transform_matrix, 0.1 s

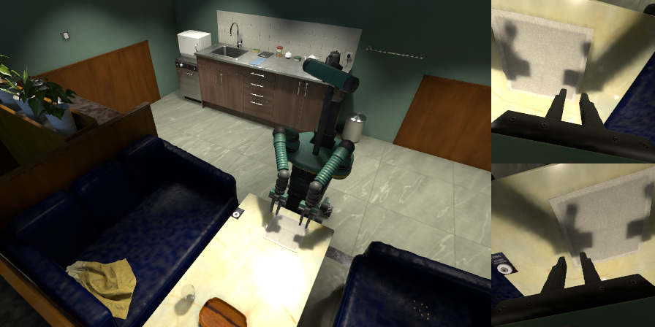R 654 -39 819, 34 0 -94, 0 100 0, 28. L 652 159 821, 35 0 -94, -1 100 0, 28. Base. Camera 1658 348 2131, -65 -39 -65, -52 85 0
right matrix: -0.941 -0.003 0.338 0.654 -0.002 1.000 0.002 -0.039 -0.338 0.001 -0.941 0.819; gripper: 0.028
left matrix: -0.938 -0.005 0.346 0.652 -0.005 1.000 0.002 0.159 -0.346 0.000 -0.938 0.821; gripper: 0.028
base: 0.000 0.000 0.000

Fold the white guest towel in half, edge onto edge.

right matrix: -0.897 -0.020 0.441 0.703 -0.019 1.000 0.006 -0.035 -0.441 -0.003 -0.897 0.794
left matrix: -0.890 -0.023 0.455 0.699 -0.020 1.000 0.011 0.159 -0.455 0.000 -0.890 0.796
